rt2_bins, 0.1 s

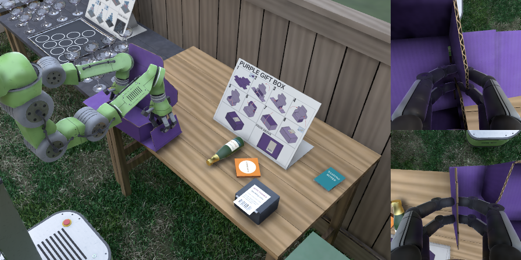R 562 -199 868, -1 -15 -99, -7 99 -15, 0, tips 19 -9 130, 18 7 131, -18 7 131, -18 -9 131. L 543 111 794, -19 7 -98, 5 100 7, 0, tips 19 9 147, 18 -4 143, -18 -6 139, -18 7 140. Base. Camera -180 -1188 2033, 49 53 -69, 73 -68 0

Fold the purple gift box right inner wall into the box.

0 128 123 122 133 129 128 255 128 128 128 128 128 128 128 128 128 128 128 128 128 128 128 128 128 128 255 128 128 128 128 128 128 128 128 128 128 128 128 128 128 128
